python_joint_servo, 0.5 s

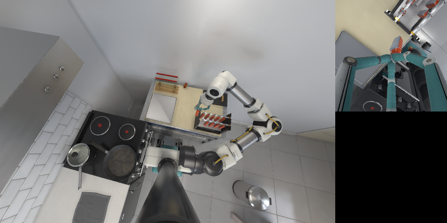R joints 90 57 -69 119 -79 104 59, 385 -176 360, 2 8 -100, -100 -8 -3, 0, tips 0 -5 199, 5 2 199, -5 3 199. Torso joints 491. Camera 32 -1 1130, 36 6 -93, 14 -99 0
arm.servo_j([1.571, 0.996, -1.197, 2.072, -1.375, 1.815, 1.022])
arm.gripper.move(0.000)
arm.move_thumb(0.000, -0.005, 0.199)
arm.move_index(0.005, 0.002, 0.199)
arm.move_middle(-0.005, 0.003, 0.199)
torso.move(0.491)

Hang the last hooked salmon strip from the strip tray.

arm.servo_j([1.522, 1.216, -1.161, 2.053, -1.367, 1.830, 0.547])
arm.move_thumb(0.000, 0.000, 0.197)
arm.move_index(0.000, 0.000, 0.196)
arm.move_middle(0.002, -0.001, 0.197)
torso.move(0.494)
